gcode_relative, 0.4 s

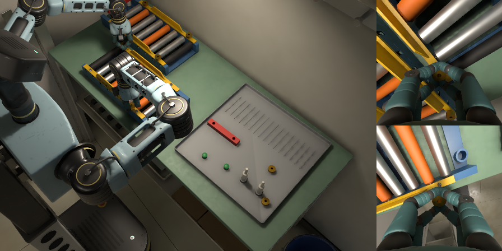R 388 59 111, 0 0 -100, -35 -94 0, 0, tips 19 -4 129, 19 2 130, -19 4 130, -19 -2 130. L 577 345 82, 0 0 -100, -81 58 0, 0, tips 19 4 129, 19 -2 130, -19 -4 130, -19 3 130. Base. Camera -17 -666 1264, 37 38 -85, 72 -69 0

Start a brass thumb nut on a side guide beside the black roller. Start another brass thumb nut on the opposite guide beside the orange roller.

T1 G91 G1 X9.2 Y-5.2 Z-18.2
T2 G91 G1 X0.0 Y0.0 Z0.0 A0.0 B0.0 C0.0 S0.6
